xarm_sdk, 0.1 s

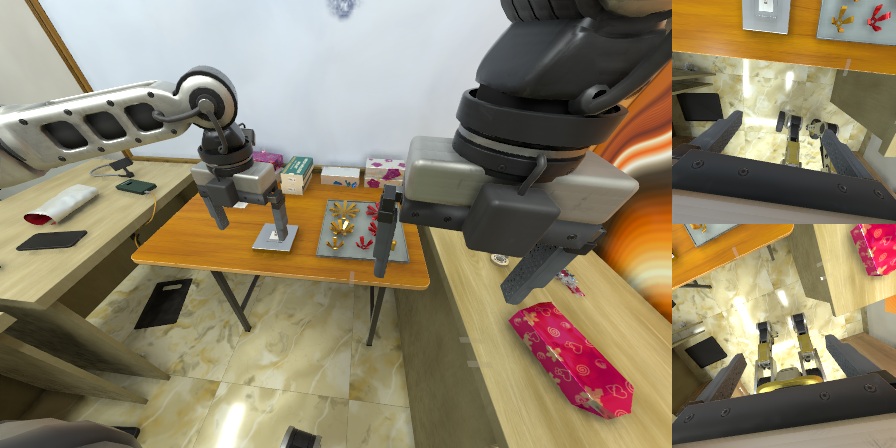R 274 -50 346, 0 0 -100, 0 -100 0, 110. L 381 242 254, 0 0 -100, 0 -100 0, 110. Base. Camera 121 20 523, 74 18 -65, 24 -97 0
right.set_servo_cartesian([274.1, -49.5, 346.3, -180.0, -0.1, 0.0])
right.set_gripper_position(850)
left.set_servo_cartesian([380.9, 242.1, 254.4, -180.0, -0.1, 0.1])
left.set_gripper_position(850)
base.move(0.0, 0.0, 0.0)

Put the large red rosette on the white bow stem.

right.set_servo_cartesian([275.0, -49.1, 346.0, -180.0, 0.0, 0.0])
left.set_servo_cartesian([381.7, 243.4, 253.4, -180.0, 0.0, 0.1])
base.move(22.1, 0.9, 4.2)
